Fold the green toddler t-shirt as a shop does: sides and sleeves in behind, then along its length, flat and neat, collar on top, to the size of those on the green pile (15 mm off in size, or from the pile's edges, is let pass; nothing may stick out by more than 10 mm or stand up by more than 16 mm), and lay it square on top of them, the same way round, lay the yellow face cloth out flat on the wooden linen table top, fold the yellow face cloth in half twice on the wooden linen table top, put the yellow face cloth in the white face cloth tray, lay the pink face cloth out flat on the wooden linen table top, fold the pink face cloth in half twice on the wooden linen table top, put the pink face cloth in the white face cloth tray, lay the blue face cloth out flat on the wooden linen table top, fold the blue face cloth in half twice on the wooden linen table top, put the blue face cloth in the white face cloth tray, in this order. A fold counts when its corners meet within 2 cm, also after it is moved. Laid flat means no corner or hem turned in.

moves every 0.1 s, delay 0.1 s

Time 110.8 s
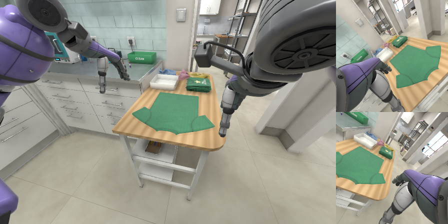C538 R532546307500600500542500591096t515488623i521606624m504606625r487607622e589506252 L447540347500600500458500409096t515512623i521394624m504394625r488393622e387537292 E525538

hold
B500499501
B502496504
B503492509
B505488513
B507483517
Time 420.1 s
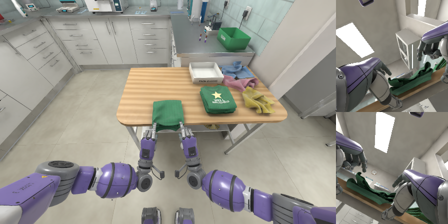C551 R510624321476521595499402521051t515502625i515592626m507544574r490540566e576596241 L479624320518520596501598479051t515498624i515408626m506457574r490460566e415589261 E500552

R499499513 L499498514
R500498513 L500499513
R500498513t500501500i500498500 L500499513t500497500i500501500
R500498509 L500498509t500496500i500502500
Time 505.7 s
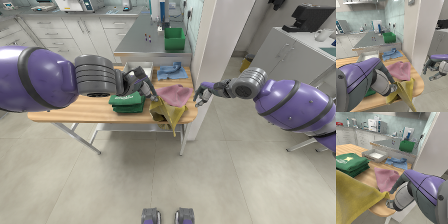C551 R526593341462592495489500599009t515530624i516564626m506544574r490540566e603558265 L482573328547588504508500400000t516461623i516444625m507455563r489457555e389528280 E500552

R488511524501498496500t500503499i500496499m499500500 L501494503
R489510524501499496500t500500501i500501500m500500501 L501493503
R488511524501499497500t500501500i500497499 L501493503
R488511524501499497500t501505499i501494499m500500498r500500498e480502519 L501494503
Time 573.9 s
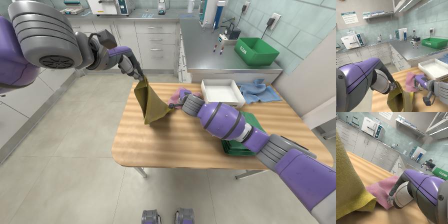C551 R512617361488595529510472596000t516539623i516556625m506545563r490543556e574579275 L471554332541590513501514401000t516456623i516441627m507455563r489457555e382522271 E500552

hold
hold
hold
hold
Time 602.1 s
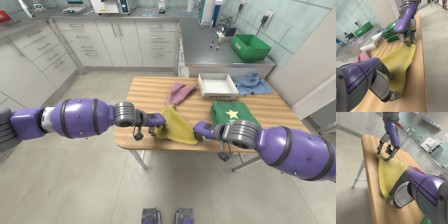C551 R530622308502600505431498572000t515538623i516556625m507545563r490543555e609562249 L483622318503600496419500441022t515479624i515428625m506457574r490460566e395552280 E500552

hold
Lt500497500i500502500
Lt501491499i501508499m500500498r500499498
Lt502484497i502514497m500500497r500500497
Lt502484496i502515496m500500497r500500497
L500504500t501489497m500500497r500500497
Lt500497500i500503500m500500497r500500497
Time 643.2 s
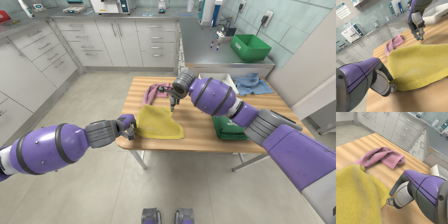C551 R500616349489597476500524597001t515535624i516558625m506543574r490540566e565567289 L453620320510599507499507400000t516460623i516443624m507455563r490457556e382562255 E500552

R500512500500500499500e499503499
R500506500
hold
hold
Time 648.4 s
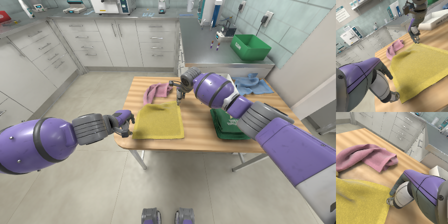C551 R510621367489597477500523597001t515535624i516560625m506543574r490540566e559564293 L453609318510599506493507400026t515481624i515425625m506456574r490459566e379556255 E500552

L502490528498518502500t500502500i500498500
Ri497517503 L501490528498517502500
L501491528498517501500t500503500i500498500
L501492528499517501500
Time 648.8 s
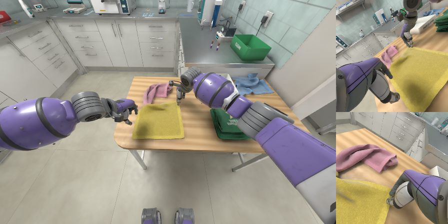C551 R510621367489597477500523597001t515535624i516559626m506543574r490540566e559564293 L453605329508600501469503405029t515483624i515423625m506456574r490459566e381552261 E500552

Ri497517501 L501491528499517501500t500503500i500497500
L501491528498517502500
L502493528499517501500t500503500i500497500
L505499528500518501500
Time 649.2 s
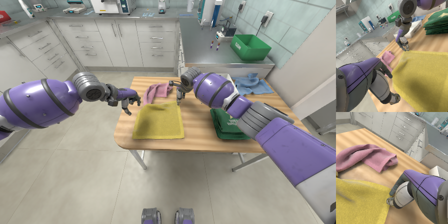C551 R510621367489597477500523597001t515535624i516559625m506543574r490540566e559564293 L453601340506600497447500415033t514486624i515420625m506456574r490459566e384550269 E500552

L506503530501518501500t500503500i500498500e519499524
L507504530501518501500
L506504530501518501500t501502500i500497500
Ri497516503 L507505530501519501500t501502500
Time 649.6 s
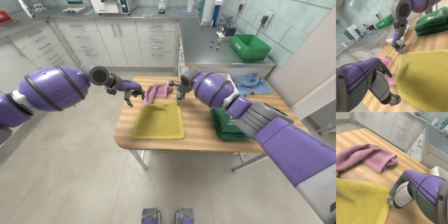C551 R510621367489597477500523597001t515535624i516559625m506543574r490540566e559564293 L455601351504600496428500431037t514489624i515418625m506456574r490459566e392549278 E500552

L506505530501519501500t500503500i500497500
Ri497515503 L506505530501518501500t500502500
L506504530501517501500t500503500i500498500
L506504530501518501500i500498500
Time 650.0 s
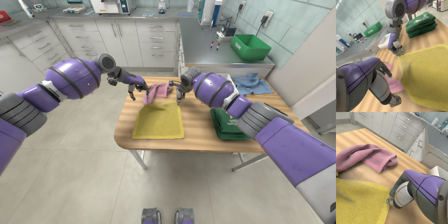C551 R510621367489597477500523597001t515535624i516559626m506543574r490540566e559564293 L458603363502600496413500451042t515492624i515415625m506456574r490459566e405551289 E500552

L505504524501515501500
L502503513501508501500
hold
hold
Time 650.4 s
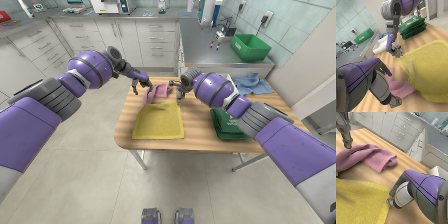C551 R510621367489597477500523597001t515535624i516558626m506543574r490540566e559564293 L460604372501600496405500470044t515494624i515413625m506456574r490459566e423548298 E500552

hold
Ri498515501
hold
L500502502
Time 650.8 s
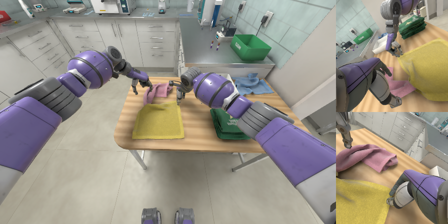C551 R510621367489597477500523597001t515535624i516559626m506543574r490540566e559564293 L460604372501600497405499470045t515494624i515413625m506456574r490459566e423548298 E500552

L500502502
hold
hold
Ri497514503 L503505499500501500500t500499500i500501500
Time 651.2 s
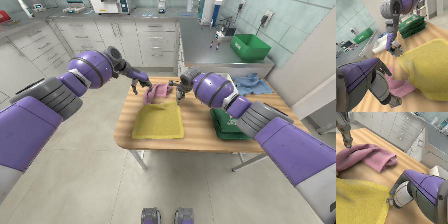C551 R510622367489597477500523597001t515535624i516559625m506543574r490540566e559564293 L460604372500600497405499470045t515494624i515413625m506456574r490459566e423548298 E500552

L505510498500502499500
L507516496500503499500t500494500i500505500m500500499
L506518496500504500500t500498500i500501500m500500501
L504520497500504500500
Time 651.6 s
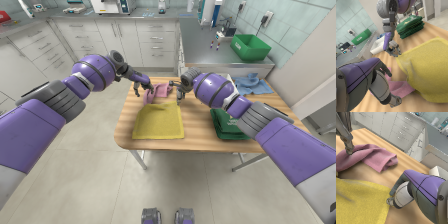C551 R510621367489597477500523597001t515535624i516559625m506543574r490540566e559564293 L462610370501600497404500473039t515490624i515416625m506456574r490459566e425551298 E500552

Ri498513503 L502521499500503500500m500500501
L502522500t500501500
L501520501
L500518501
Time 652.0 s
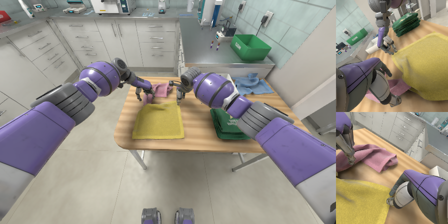C551 R510621367489597477500523597001t515535624i516558626m506543574r490540566e559564293 L463617370501600497403500476041t515491624i515415625m506456575r490459566e429553299 E500552

L500515501
L500509501
hold
hold
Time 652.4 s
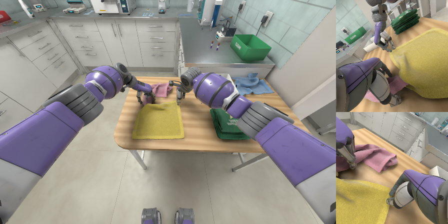C551 R510621367489597477500523597001t515535624i516558626m506543574r490540566e559564293 L463621370501600497403500476041t515491624i515414625m506456575r490459566e435554299 E500552

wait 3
L500500501
hold
Ri497514502
hold
hold
Lt500499500i500501500
Lt500494500i501506500m500500498r500500499
Ri498514501 Lt500498500i500502500m500500499r500501500
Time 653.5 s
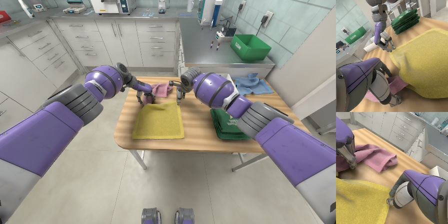C551 R510621367489597477500523597001t515535624i516558626m506543574r490540566e559564293 L463621370501600497403500476041t515491624i515415625m506456575r490459566e435554299 E500552

Lt500496500i500503500
Lt500492500i500508500m500500498r500500498
Lt500501500i500501500m500500501r500500501
Ri497513503 Lt501495500i501506500m500501500r500499500
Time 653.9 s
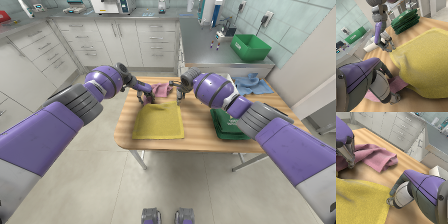C551 R510622367489597477500523597001t515535624i516559624m506543574r490540566e559564293 L463621370501600497403500476030t515484624i515422625m506456573r490460565e435554299 E500552

Lt501490499i501511499m500500497r500499498
Lt501486498i501514498m500500497r500500497
Lt500489498m500500497r500500497
Lt500495499i500505499m500500497r500500497
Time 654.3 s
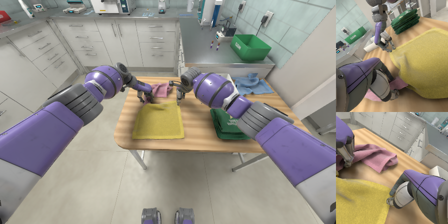C551 R510622367489597477500523597001t515535624i516559625m506543574r490540566e559564293 L463621370501600497403500476014t516474623i516433624m506457571r490459563e435554299 E500552

Lt500499501i500501501m500500497
Lt500501501i500499501
Lt499503501i499497501m500500502r500500502
Lt499504501i499496501m500500507r500501506
hold
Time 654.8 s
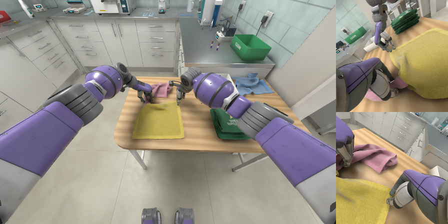C551 R510622367489597477500523597001t515535624i516559625m506543574r490540566e559564293 L463621370501600497403500476012t516472624i516434625m506457568r490459561e435554299 E500552

Ri498513503 Lt500499500i500501500r500500503
Lt501492498i501508498m500500499r500499499
Lt501487497i501513497m500500497r500500497
Lt501487497i502513497m500500497r500500497
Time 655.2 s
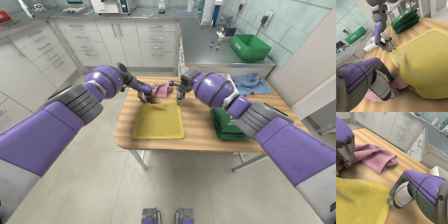C551 R510621367489597477500523597001t515535624i516558626m506543574r490540566e559564293 L463621370501600497403500476009t516470623i516436624m506457573r490459565e435554299 E500552

Li501508498m500500497r500500497
Lt500493498i501506498m500500497r500500497
Lt500493498i500507498m500500497r500500497
Ri497513503 Lt500492498m500500497r500500497
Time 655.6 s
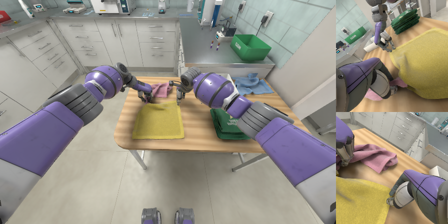C551 R510621367489597477500523597001t515535624i516558626m506543574r490540566e559564293 L463621370501600497403500476000t516464622i517442623m506457570r490460562e435554299 E500552

Lm500500497r500499497
Lt500491498i501508498m500500497r500499497
Lt501491498m500500497
Ri498514501 Li502509497r500499498
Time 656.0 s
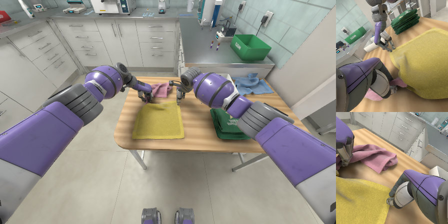C551 R510621367489597477500523597000t515535624i516557627m506543574r490540566e559564293 L463621370501600497403500476000t516463623i516442624m507457565r490459557e435554299 E500552

Ri498515501 Lt501490497i502510497m500499498
Lr500498499
Ri497515501 Lm500499499
Li501511496
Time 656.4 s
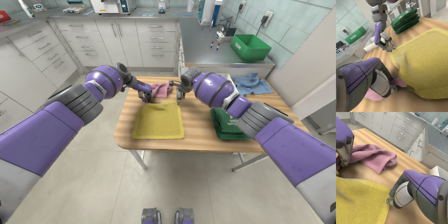C551 R510621367489597477500523597000t515535624i516558626m506543574r490540566e559564293 L463621370501600497403500476000t516463623i517442624m507456563r490457556e435554299 E500552

hold
hold
Lt501490497
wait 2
Ri497513503 L500497501
L501493501
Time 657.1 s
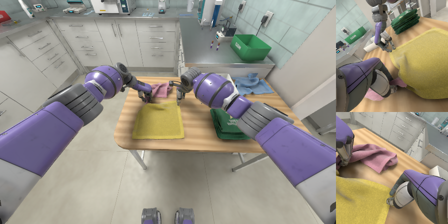C551 R510622367489597477500523597001t515535624i516559625m506543574r490540566e559564293 L463621370501600497403500476000t516463623i516442624m507455563r490456556e435554299 E500552

L500489500
L500487499
L500485498
L500483498
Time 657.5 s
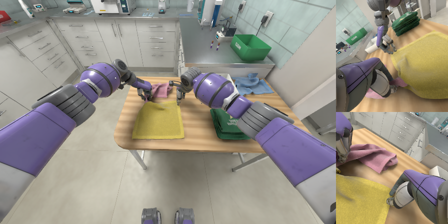C551 R510621367489597477500523597001t515535624i516559625m506543574r490540566e559564293 L463615369501600497403500476000t516463623i516442624m507455563r490456556e428553298 E500552

L499482498e483493498
Ri497513503 L498482497e484492498
L497483496e484493497
L496484496
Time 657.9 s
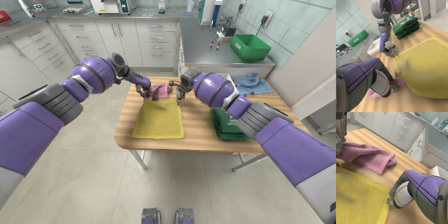C551 R510622367489597477500523597001t515535624i516558626m506543574r490540566e559564293 L463609368501600497403500476000t516463623i516442624m507455563r490456556e422552297 E500552

L495486496
L495486496
L496488497
L497490498t501490497
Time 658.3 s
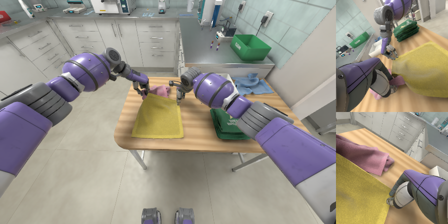C551 R510622367489597477500523597000t515535624i516558626m506543574r490540566e559564293 L460603366501600497403500476000t516463623i516442624m507455563r490456556e417550295 E500552

L498495499
L499499500
hold
hold
Ri498514501
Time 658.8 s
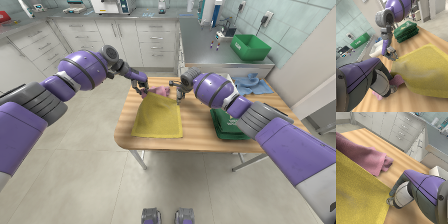C551 R510622367489597477500523597000t515535624i516558626m506543574r490540566e559564293 L460601365501600497403500476000t516463623i516442624m507455563r490456556e414549295 E500552

R502506499 L499501502
R502503499 L497503504
R501498499 L496505507
R501495500t500504499i499502500 L495507508
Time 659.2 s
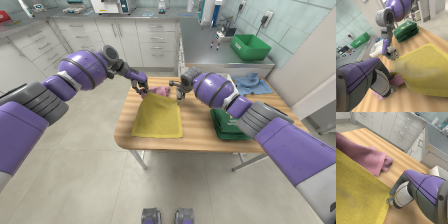C551 R510621367490597477500523597003t515535624i515563626m506543574r490540566e560564293 L459602366501600497403500476000t516463623i516442624m507455563r490456556e416549295 E500552

R501492500t500508498i501491498m500500498r500500498 L495507507
R501490500t501512496i503483495m500500497r500500497 L495507505
R500489500500499501500t501512496i502484495m500500497r500500497 L496508504
R499491500501498501500t499495501i499504501m500500502r500500502 L498508503
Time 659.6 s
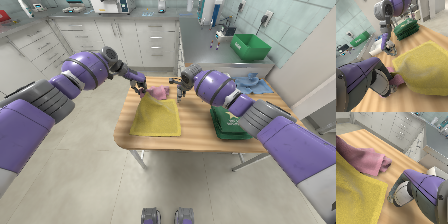C551 R510618367490597476500524597000t516543622i517554623m506543572r490540564e560563293 L457604369501600497403500476000t516463623i516442624m507455563r490456556e419549296 E500552

R500493500501497501500t499492502i499505502m500500502 L501509501
R501493500501496500500m500500502r500500502 L503509498
R501492499502495500500m500500501 L506510495
R500492499502495501500 L508510493
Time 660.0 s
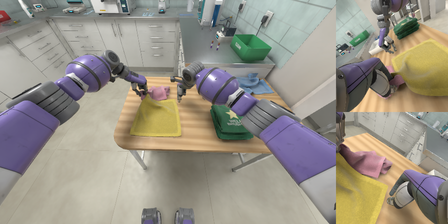C551 R510615367490597477495522597000t515536624i516559625m506543574r490540566e562562293 L458608369501600497403500476000t516463623i516442624m507455563r490456556e421550297 E500552

R501493499502495501500 L509510491
R501494499501495501500 L510509490
R502494498502495501500 L509508490
R502494498502495501500 L510508491
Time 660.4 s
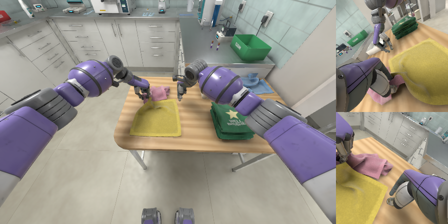C551 R511612366490597479488520597001t514535624i516559625m506543574r490540566e564561293 L462611365501600497403500476000t516463623i516442624m507455563r490456556e418553294 E500552

R502494497502495501500t501499500i500501500 L509506491
R502495498501495501500 L510506490
R503496497501495501500 L509506490
R503496497502495501500 L509505490e494502497
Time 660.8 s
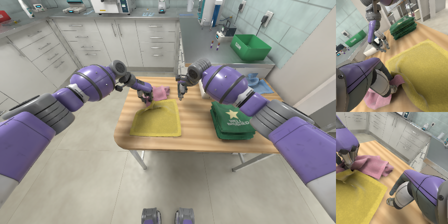C551 R512609365491598481480516597002t515534624i516559625m506543574r490540566e568561292 L466614361501600497403500476000t516463623i516442624m507455563r490456556e415556292 E500552

R503496497502495501500t500499500 L509505491
R503497498501495501500 L509504491
R503498498501496501500 L508505492
R503498497501496500500 L507505493
